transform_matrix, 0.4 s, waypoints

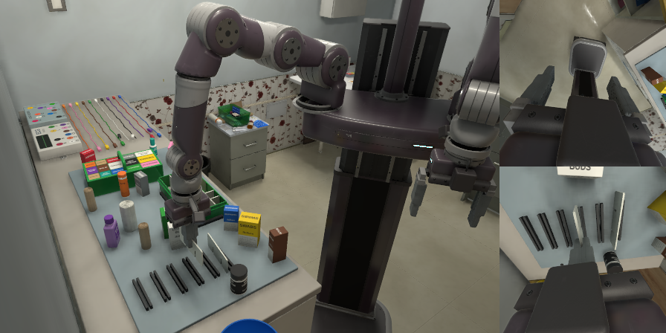R 374 -427 114, 1 0 -100, -79 61 -1, 2. L 336 100 298, 0 0 -100, 0 -100 0, 94. Base. Camera 977 -102 718, -83 -24 -50, -29 96 2
right matrix: -0.610 -0.792 0.009 0.374 -0.792 0.610 -0.003 -0.427 -0.003 -0.009 -1.000 0.114; gripper: 0.002
left matrix: 1.000 0.000 -0.003 0.336 0.000 -1.000 0.002 0.100 -0.003 -0.002 -1.000 0.298; gripper: 0.094
base: 0.000 0.000 0.000

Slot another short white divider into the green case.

right matrix: -0.216 -0.976 -0.002 0.291 -0.976 0.216 0.000 -0.467 0.001 0.002 -1.000 0.153; gripper: 0.003
left matrix: 1.000 0.000 -0.002 0.336 0.000 -1.000 0.003 0.100 -0.002 -0.003 -1.000 0.299
